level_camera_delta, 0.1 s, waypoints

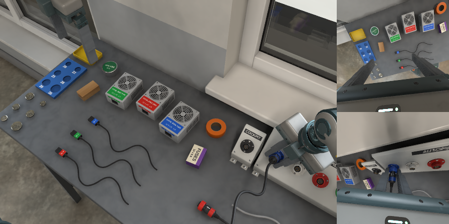R 232 779 393, -23 94 23, 52 32 -79, 26. L -275 575 634, 0 100 0, 70 0 -71, 128. Base. Camera 858, -5 81 58, 100 6 0

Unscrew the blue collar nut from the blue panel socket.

R501499501490481484474 L501500499 B500500500
